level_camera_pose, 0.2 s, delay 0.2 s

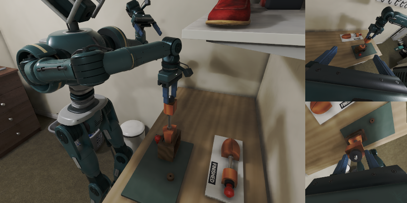R 63 370 652, 1 100 0, -58 0 -82, 51. L -13 177 994, 47 56 -68, -78 -10 -62, 110. Base. Camera 686, -1 51 86, 100 3 0
R516593413501600500442500418051 L497544498547556432422490438110 B500500500

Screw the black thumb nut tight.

R516593413500600500528499404051
